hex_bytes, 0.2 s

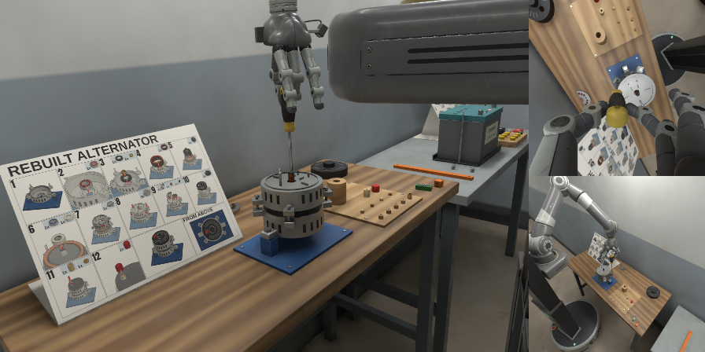R 44 119 911, 0 100 0, 33 0 -94, 25, tips 0 -25 175, 30 95 177, 0 23 177, -30 95 176. Base. Camera 433, -2 31 95, 100 7 0

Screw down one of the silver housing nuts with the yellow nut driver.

8037FD802800800800EEF800800800800800800800800800800800800800800800
